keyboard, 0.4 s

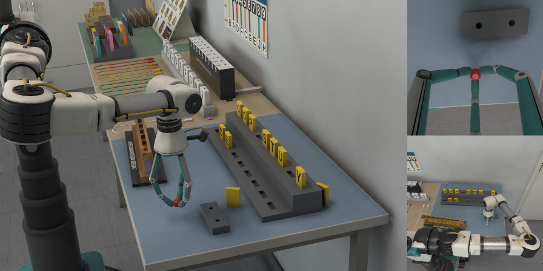R -114 760 1266, 1 100 0, -34 0 -94, 15, tips 0 -13 199, 12 7 200, -12 7 200. Base. Camera 813, -3 42 91, 100 6 0

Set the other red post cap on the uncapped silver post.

> a41 r46 w87 x15
